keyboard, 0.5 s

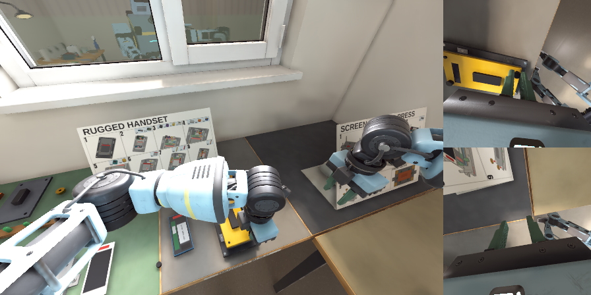R 329 401 256, 0 100 1, 31 1 -95, 40. L 85 474 179, 1 100 0, 30 0 -95, 13. Base. Head -3 41. Camera 537, 0 66 75, 100 0 0

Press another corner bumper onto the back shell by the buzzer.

L> a3 f8 x13
